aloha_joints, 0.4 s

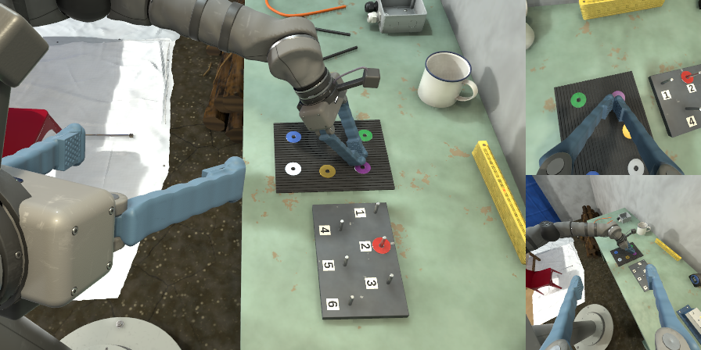R joints 65 60 -9 141 -115 112 -8, 379 -193 414, 55 55 -63, 72 -69 3, 124. L joints 79 9 -95 53 -106 54 -20, 739 -35 21, 35 -40 -85, -75 -66 0, 0. Camera 372 -427 692, 24 53 -82, 89 -45 -3
[1.380, 0.164, -1.658, 0.926, -1.850, 0.944, -0.341, 0.00, 1.132, 1.050, -0.161, 2.465, -2.014, 1.962, -0.132, 1.00]

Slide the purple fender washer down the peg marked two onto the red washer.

[1.369, 0.096, -1.651, 0.831, -1.834, 0.944, -0.377, 0.00, 1.128, 1.051, -0.158, 2.464, -2.013, 1.961, -0.133, 1.00]
